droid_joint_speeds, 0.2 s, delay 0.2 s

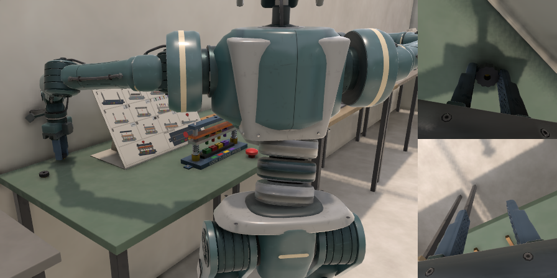R joints 105 65 -104 111 -84 88 -165, 420 -301 181, 0 0 -100, -50 86 0, 50. L joints 78 69 -100 52 -80 71 -124, 439 621 27, 0 0 -100, 96 -27 1, 29. Torso joints 387. Base. Camera -816 237 502, 94 -9 -33, -10 -100 0

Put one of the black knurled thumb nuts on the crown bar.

[0.00, 0.00, 0.00, 0.00, 0.00, 0.00, 0.00, 0.54, 0.19, 0.69, 0.10, 1.31, -0.27, 0.23, 0.39, 1.00, 0.000, 0.000, 0.000, 0.00]
